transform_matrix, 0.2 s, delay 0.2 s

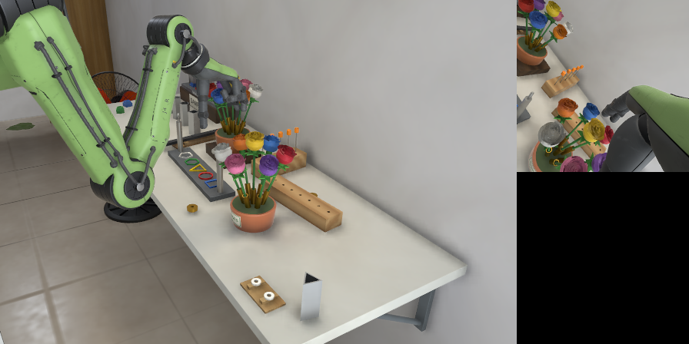R 451 -202 1156, 9 -15 -98, 100 1 9, 96, tips 15 -12 123, 24 105 124, 7 107 125, -10 40 66. Base. Camera -234 -868 1492, 69 57 -45, 64 -77 2
matrix: 0.005 0.996 0.087 0.451 0.989 0.008 -0.149 -0.202 -0.149 0.087 -0.985 1.156; gripper: 0.096; thumb: 0.015 -0.012 0.123; index: 0.024 0.105 0.124; middle: 0.007 0.107 0.125; ring: -0.010 0.040 0.066
base: 0.000 0.000 0.000

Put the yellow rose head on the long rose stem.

done
